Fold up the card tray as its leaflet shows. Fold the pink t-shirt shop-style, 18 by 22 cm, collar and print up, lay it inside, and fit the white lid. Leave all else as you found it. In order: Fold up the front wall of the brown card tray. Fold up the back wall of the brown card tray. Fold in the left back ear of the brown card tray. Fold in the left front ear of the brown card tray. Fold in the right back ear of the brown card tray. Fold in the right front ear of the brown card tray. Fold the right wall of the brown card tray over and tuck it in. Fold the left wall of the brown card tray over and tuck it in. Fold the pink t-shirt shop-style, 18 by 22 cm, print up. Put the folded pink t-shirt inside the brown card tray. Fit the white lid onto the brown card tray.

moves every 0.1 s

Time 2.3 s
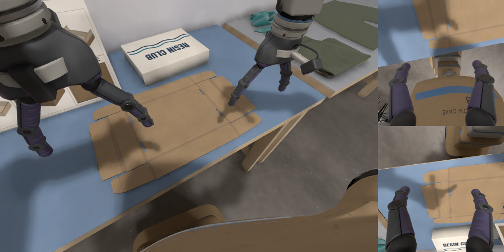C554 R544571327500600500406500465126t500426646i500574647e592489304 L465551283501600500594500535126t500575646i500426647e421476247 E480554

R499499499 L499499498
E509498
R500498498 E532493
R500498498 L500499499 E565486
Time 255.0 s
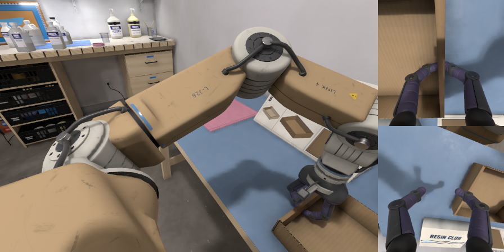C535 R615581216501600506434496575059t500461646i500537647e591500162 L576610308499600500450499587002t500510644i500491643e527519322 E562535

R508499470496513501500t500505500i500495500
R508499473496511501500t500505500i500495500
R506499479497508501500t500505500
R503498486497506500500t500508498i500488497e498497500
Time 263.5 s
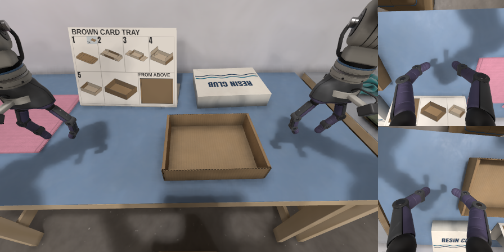C545 R577576323500600500400500496044t500469646i500530647e606496276 L417576319500600500400500497044t500531646i500470647e392495272 E500545

B510550500
B511555500
B511560500
B512564499
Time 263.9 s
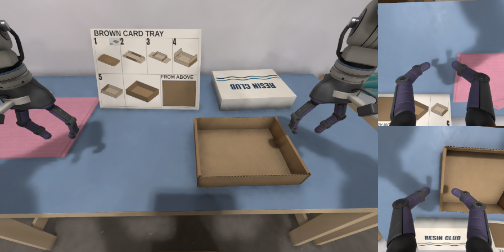C545 R577576323500600500400500496044t500469646i500530647e607496275 L417576319500600500400500497044t500531646i500470647e393495272 E500545

B513566499
B514569500
B514570500
B514571500
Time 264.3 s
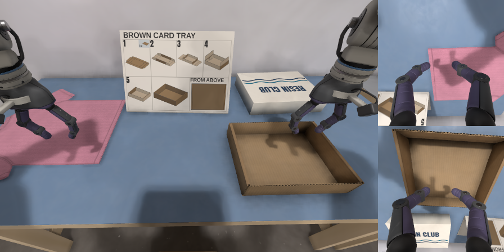C545 R577576323500600500400500496044t500469646i500530647e608496275 L418576319500600500400500497044t500531646i500470647e394495271 E500545

B513571500
B514573500
B514572500
B513569500
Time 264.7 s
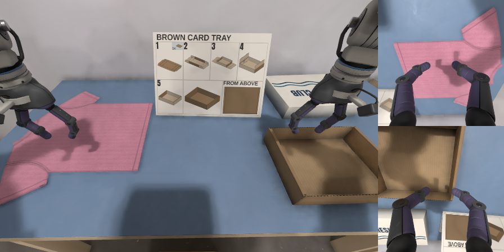C545 R577576323500600500400500496044t500469646i500530647e608496275 L418577319500600500400500497044t500531646i500470647e394495272 E500545

B513568500
B513566500
B512562500
B512559499
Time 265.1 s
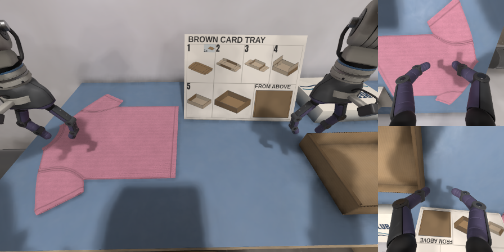C545 R577576323500600500400500496044t500469646i500530647e607496275 L418576319500600500400500497044t500531646i500470647e393495272 E500545

B511556499
B510552500
B509546500
B508540500
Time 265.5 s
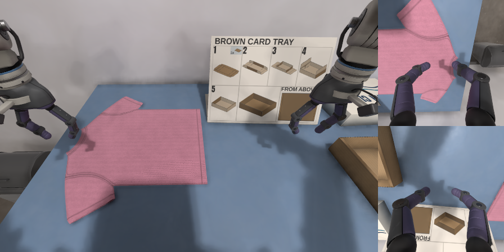C545 R577576323501600500400501496044t500469646i500530647e607496275 L418577319500600500400500497044t500531646i500470647e393495272 E500545

B506534500
B505528500
B505523500
B503516500
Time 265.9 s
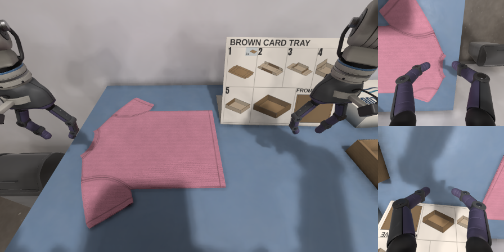C545 R577576323500600500400500496044t500469646i500530647e606496276 L418576319500600500400500497044t500531646i500470647e391495272 E500545

B502509500
hold
hold
hold
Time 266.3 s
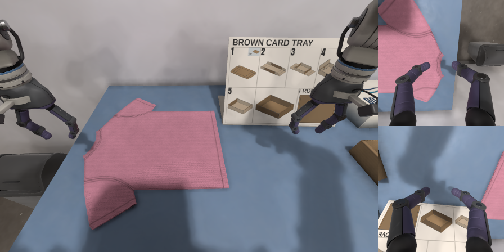C545 R577576323500600500400500496044t500469646i500530647e604496276 L418576319500600500400500497044t500531646i500470647e390495272 E500545

hold
R492500502501500500500 L502500505502500500500
R484501506503500500500t500501500i500499500 L505502512504500500500i500501500
R475502510505500500500 L508504520507500500500
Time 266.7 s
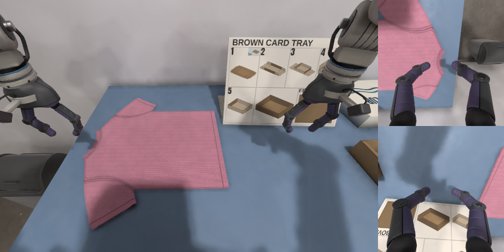C545 R573577325500600502400501497043t500469646i500530647e602496277 L419577323500600504400500497044t500531646i500470647e391496274 E500545

R468503512506500500500t500502500i500498500 L511505526509501500500t500499500
R465503513506501500500t500501500i500499500 L512505529510501500500
R464503514507501501500t500502500i500498500 L511505529510500500500i500502500
R464503514507500501500t500501500i500499500 L511505528511500500500t500499500i500501500
